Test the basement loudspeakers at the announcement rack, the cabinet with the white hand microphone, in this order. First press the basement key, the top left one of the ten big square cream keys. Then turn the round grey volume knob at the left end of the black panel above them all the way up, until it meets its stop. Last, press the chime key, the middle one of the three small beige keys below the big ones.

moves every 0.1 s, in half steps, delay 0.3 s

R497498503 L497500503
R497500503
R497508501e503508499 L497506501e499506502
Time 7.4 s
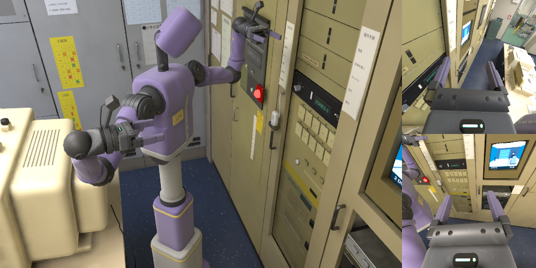C533 R471607425590507543544498410068e422649436 L563591550555507417417496445068e530642595

R497516501e505518497 L497516501e497516503
R497522503e505524497 L497522503e497522503
R497528503e503530499 L497528503e497528503
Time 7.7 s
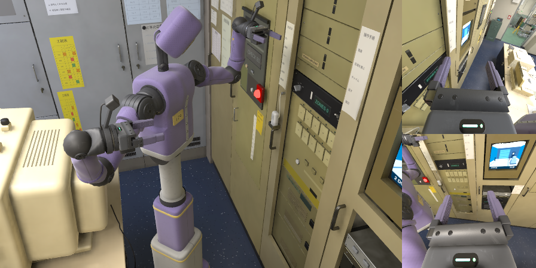C533 R471607425590508543544498410068e422649436 L563591550555507417417496445068e529643595

R497534503e503536499 L497536501e497536503
R499542504e504542499 L497542501e498544499
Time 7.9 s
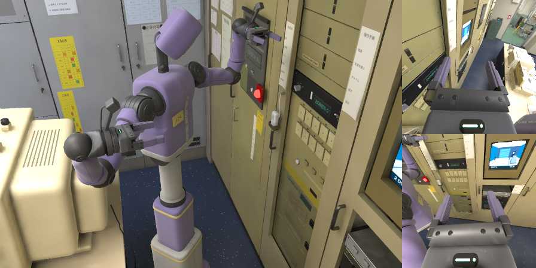C533 R471609425590507543544498410068e423652436 L563593550555507417417496445068e529646595

R499548502e506548502 L497548503e499550496
R497546501e504546501 L497546503e499548497
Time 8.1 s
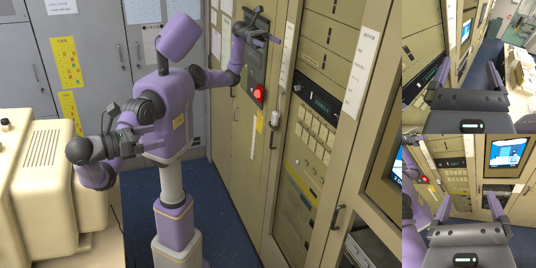C533 R471614425590507544544498410068e423656436 L563598550555507417417496445068e529650596

R497540501e503540499 L497540501e499540502
R497538503e503540499 L497540501e499540502
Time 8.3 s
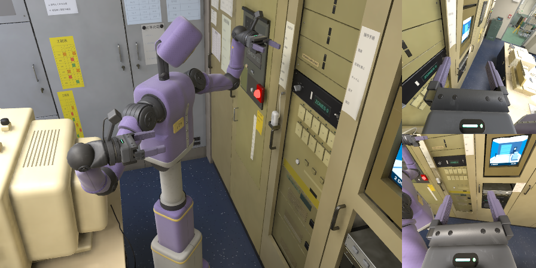C533 R471618425590507544544498410068e424662436 L563602550555507417417497445068e529655595

R497540503e503540499 L497540503e499540502
R497540503e503540499 L497540503e499540502
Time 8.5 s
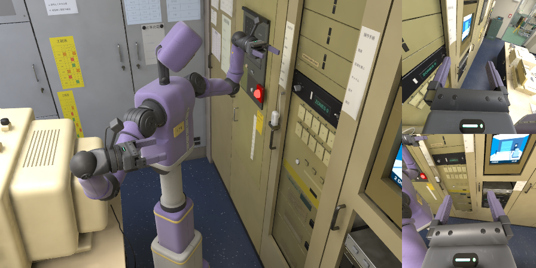C533 R471623425590507543544498410068e424667436 L563607550555507417417497445068e529660595

R497540501e503540499 L497540503e499542502
R497538501e503538499 L499538502e499538502
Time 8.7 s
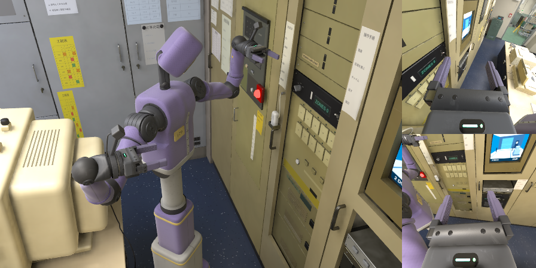C533 R471628425590507543544498410068e424671436 L563612550555507417417497445068e529664595

R497536501e503536499 L499536502e499536502
R497534503e503536499 L497536503e500536500
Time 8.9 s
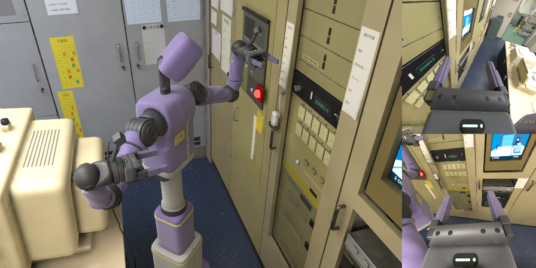C533 R471634425590507543544498410068e425676436 L563618550555507417417496445068e528669596

R497536503e503538499 L497536503e500538500
R497536501e501538498 L497536501e499538502
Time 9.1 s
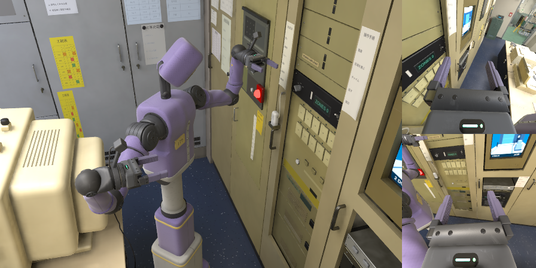C533 R471637425590507544544498410068e425680436 L563621550555507417417497445068e528673596

R499540502e501540498 L497540501e500540500
R499540502e503542499 L497540503e500540500
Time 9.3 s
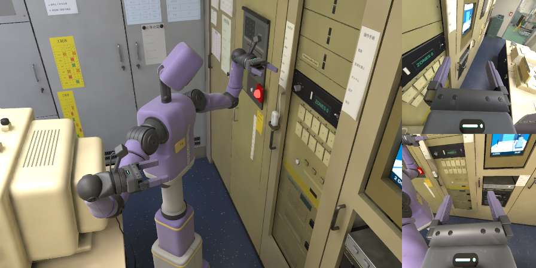C533 R471641425590507544544498410068e425684436 L563625550555507417417497445068e528677596

R497540501e503542499 L497540503e500542500
R497540503e503540499 L497540501e499540502
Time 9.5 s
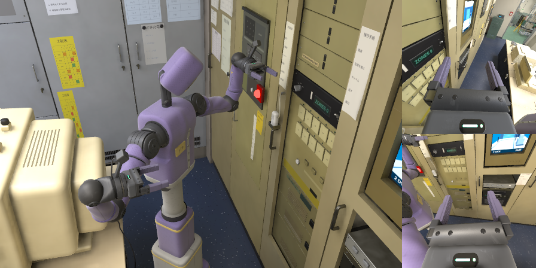C533 R471645425590507543544498410068e425689436 L563629550555507417417496445068e528682596

R497538503e503540499 L497538501e499538502
R497538501e503540499 L497540501e500540500
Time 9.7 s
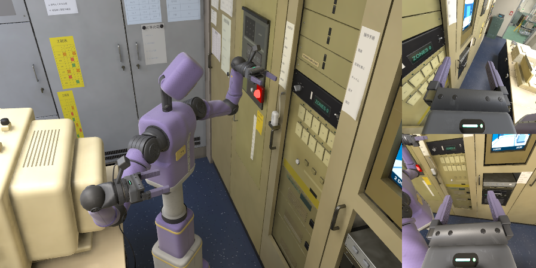C533 R471651425590507544544498410068e425694436 L563635550555507417417496445068e528687596

R497538501e501538498 L497538501e500540500
R497540501e503540499 L499538502e500540500
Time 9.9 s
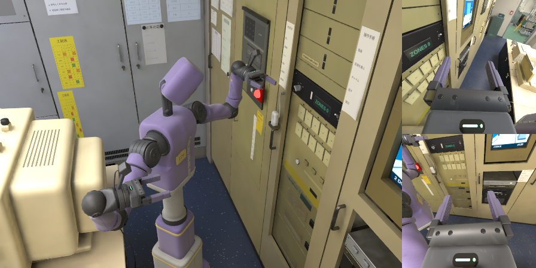C533 R471655425590508544544498410068e426698436 L563639550555507417417496445068e528691596

R497538503e503538499 L497538503e502538501
R499536504e501538498 L497538503e502538501
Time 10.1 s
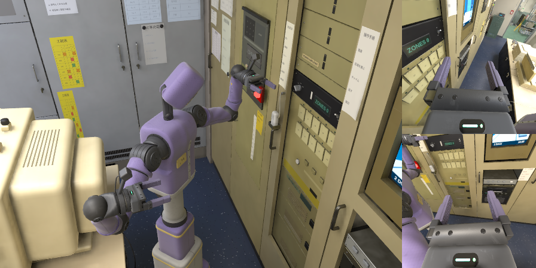C533 R471659425590507543544498410068e426703436 L563643550555507417417496445068e528695596

R499540502e503540499 L497540501e500540500
R497540501e504540499 L497540501e500540500
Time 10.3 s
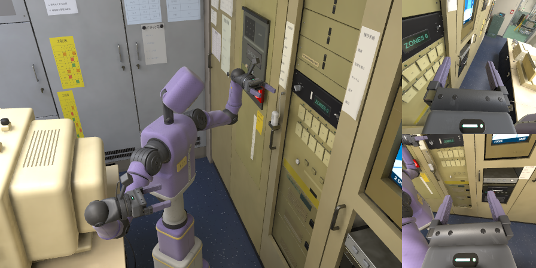C533 R471664425590507543544498410068e426707436 L563647550555507417417496445068e528700596

R497536501e503538499 L497536501e502538501
R497536501e501538498 L497536501e502538501
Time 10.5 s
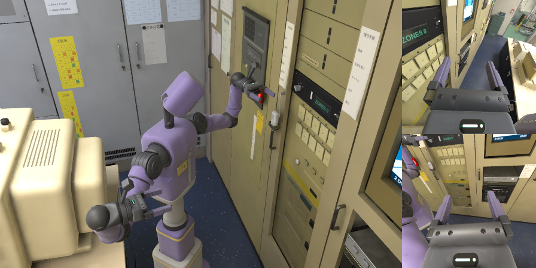C533 R471668425590507543544498410068e426712435 L563652550555507417417497445068e528704596

R497540503e503540499 L497540503e502540501
R497540503e504542499 L497540503e500542500
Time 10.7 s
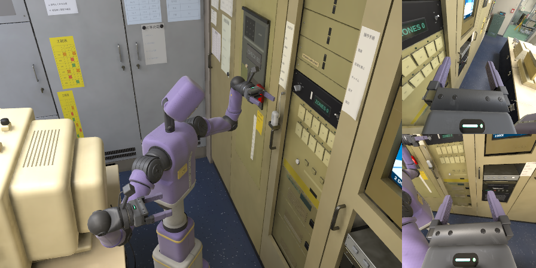C533 R471672425590507543544498410068e427716435 L563656550555507417417496445068e529709596

R497538501e504540499 L497538501e500538500
R497536501e503536497 L497536501e502536501
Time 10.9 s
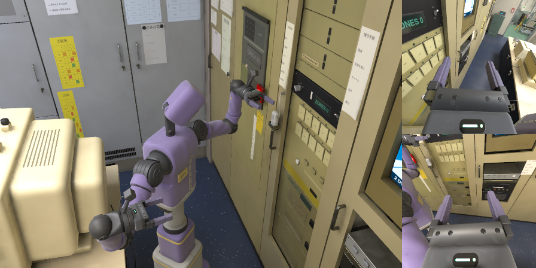C533 R471677425590507543544498410068e427721435 L563661550555507417417496445068e529713596

R499530502e501534496 L497530501e501532503
R499522504e500528494 L497522503e500524506
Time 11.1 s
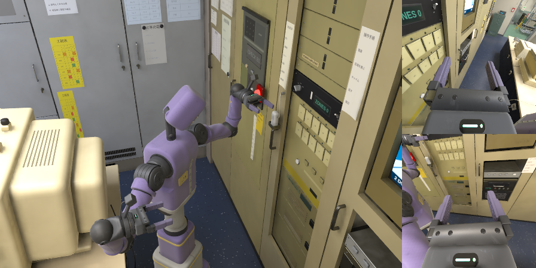C533 R471682425590507543544498410068e427725435 L563666550555507417417496445068e529717596

R497516503e501518496 L499516504e501516504
Re503510499
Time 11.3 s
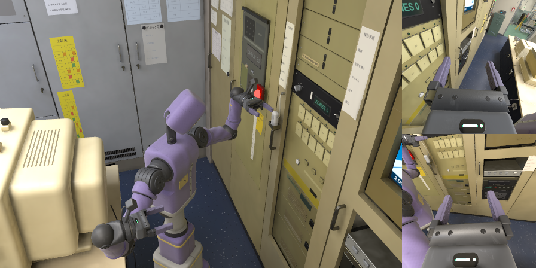C533 R471686425590507543544498410068e427729435 L563670550555507417417496445068e529721596

L497502501
R497502501
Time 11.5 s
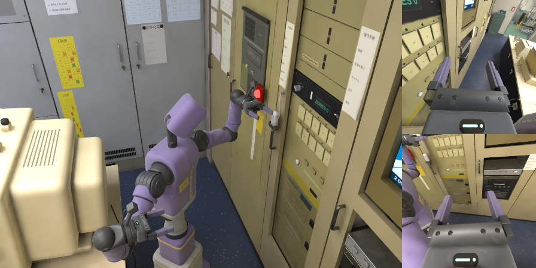C533 R471687425590508543544498410068e427731434 L563671550555507417417497445068e529723597

hold
hold
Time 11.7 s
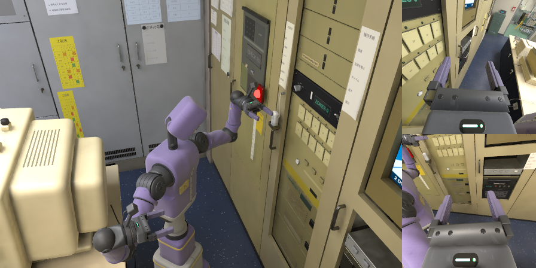C533 R471688425590507543544498410068e428731434 L563672550555507417417497445068e529723597

hold
E500491
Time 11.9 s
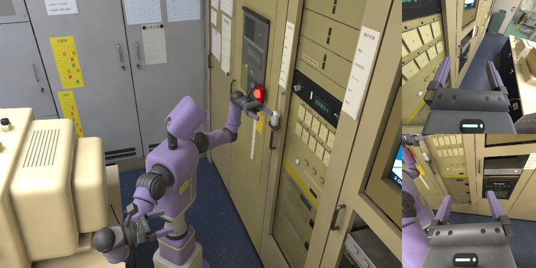C533 R471688425590507543544498410068e428731434 L563672550555507417417497445068e529723597

E500467
E500436
E500411
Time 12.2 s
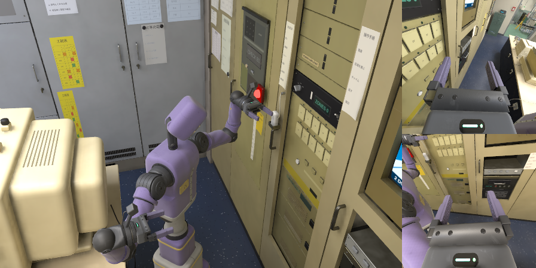C533 R471688425590507543544498410068e428731434 L563672550555507417417497445068e529723597

E500404
E500418
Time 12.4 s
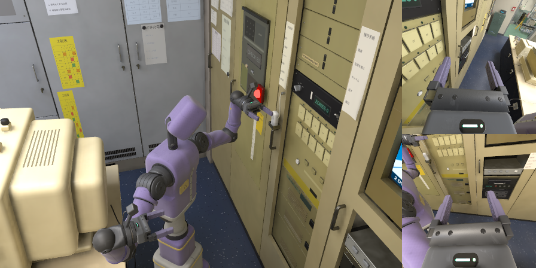C533 R471688425590507543544498410068e428731434 L563672550555507417417497445068e529723597

E500448
hold
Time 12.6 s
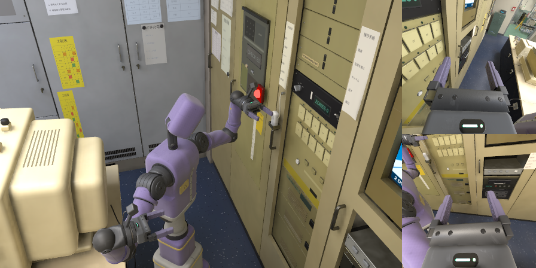C533 R471688425590507543544498410068e428731434 L563672550555507417417497445068e529723597

hold
hold
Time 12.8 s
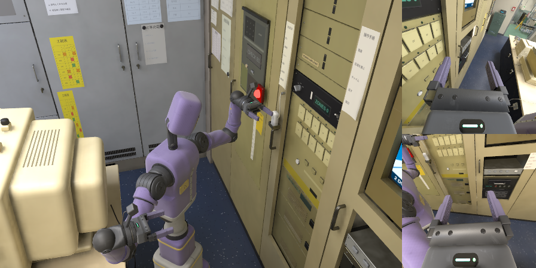C533 R471688425590507543544498410068e428731434 L563672550555507417417497445068e529723597

hold
hold
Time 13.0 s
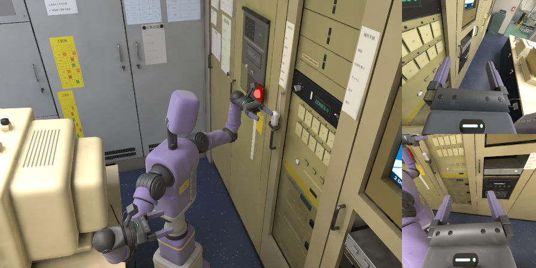C533 R471688425590507543544498410068e428731434 L563672550555507417417497445068e529723597

hold
L512508514503486505481
L529516528505474512461
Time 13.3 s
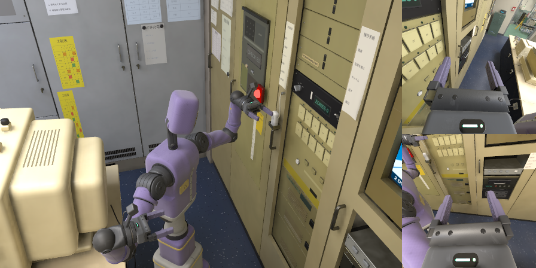C533 R471688425590507543544498410068e428731434 L563672550555507417417496445068e529723597

L534516532506470514500
L535516530508468515460
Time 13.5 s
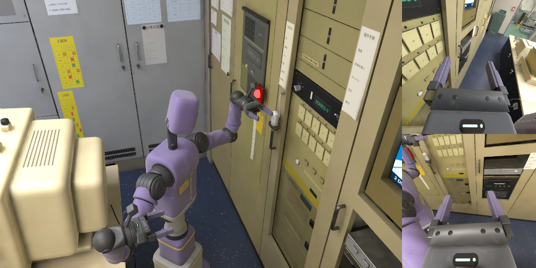C533 R471688425590507543544498410068e428731434 L565673552560510421421495439064e529723597

L533516529509468513468
L535516530507468513472
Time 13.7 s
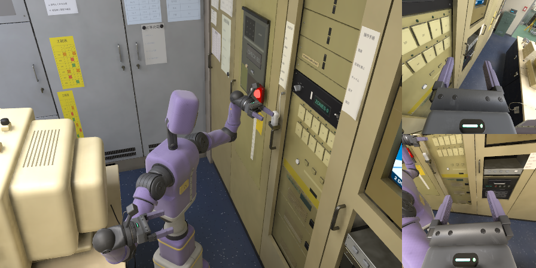C533 R471688425590507543544498410068e428731434 L568675555566514427427493432043e528722598

L535516528506468514500
L535514528506466514500
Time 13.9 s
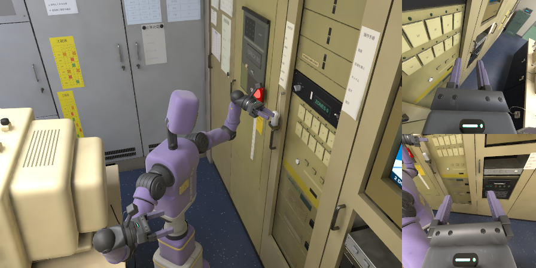C533 R471688425590507543544498410068e428731434 L573677558575521438438491422007e527721600

L533512529507468513500
L533512527509468513500
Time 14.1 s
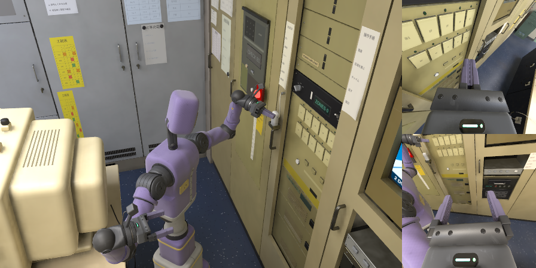C533 R471688425590507543544498410068e428731434 L576678561580526445446490416000e526719601

L535512528509468513500
L535512528507468513500
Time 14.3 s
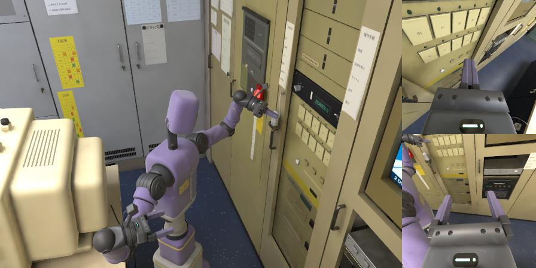C533 R471688425590507543544498410068e428731434 L580680564584531456457489410000e525716602

L534510525506468514500
L535508523506468514500
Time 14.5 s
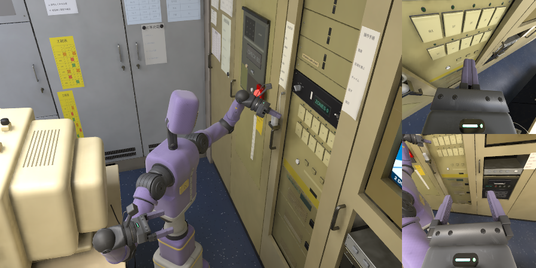C533 R471688425590507543544498410068e428732434 L585681567587537468469491405000e525712603

L535506523507468513500
L535506523506468514500
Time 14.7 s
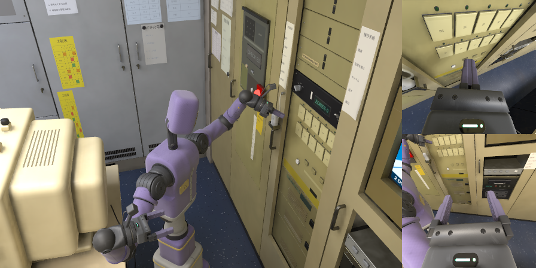C533 R471688425590507543544498410068e428732434 L589683569588543480482491402000e523706604

L535506523506470514500
L535504521507470513500
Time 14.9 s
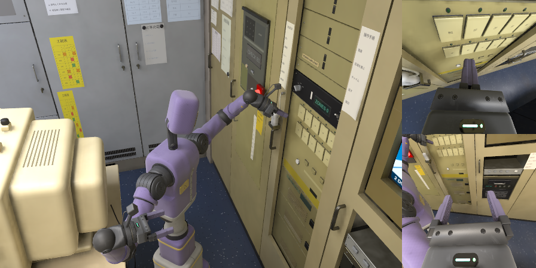C533 R471688425590507543544498410068e428732434 L594684572587549495498494400000e522698605

L536502518505474510500
L537502516504482508500
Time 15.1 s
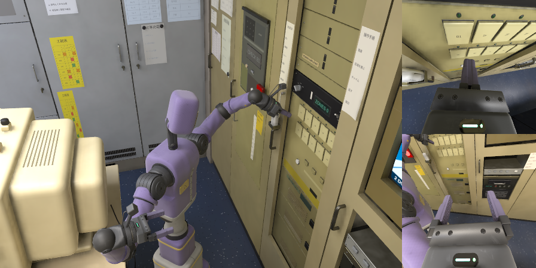C533 R471688425590507543544498410068e428732434 L597684574585553503506496400000e521690603

L532500512503490505500
L527498508
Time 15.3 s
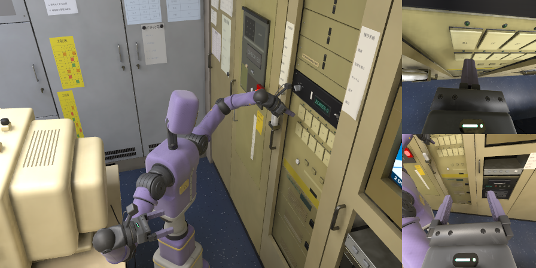C533 R471688425590507543544498410068e428732434 L602685576582556513517499401000e522683599

L523498507
L519498508
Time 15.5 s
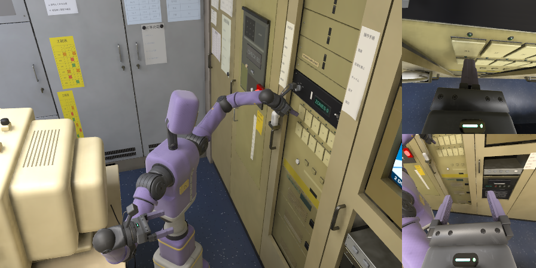C533 R471688425590507543544498410068e428732434 L607685578579558518522501402000e523679596

L509498505499500497500
L509500505
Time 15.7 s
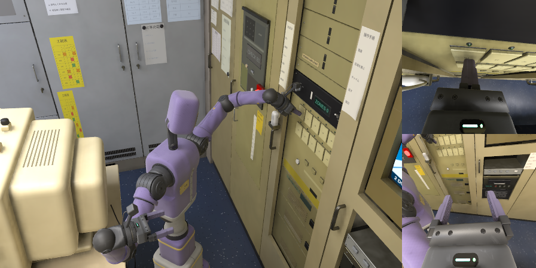C533 R471688425590507543544498410068e428732434 L609685578579558518521500402000e524678594

hold
hold
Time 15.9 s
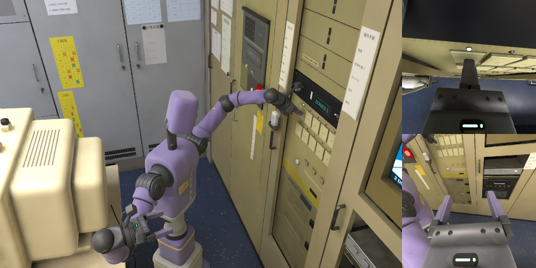C533 R470688424590507543544498410068e428731434 L609685578580558518522500402000e525678593

L491498503495498494500
L473494500491496489510
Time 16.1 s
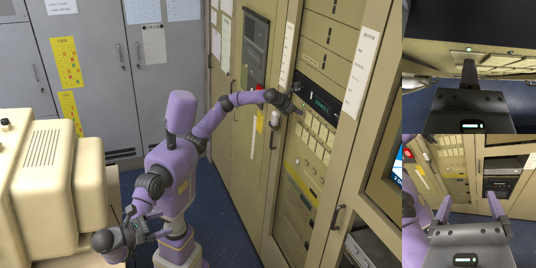C533 R470688425590507544544498410068e428731434 L609685578580557517521500402000e525678593

L464488501484494485509
L460480502479492479518
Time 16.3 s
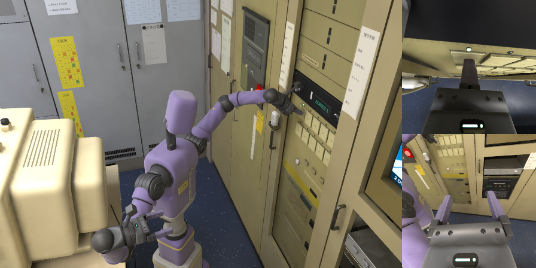C533 R471688425590507543544498410068e428731434 L608684578581556517522498402000e524679594

L461474503478490476500
L467472505476490476515
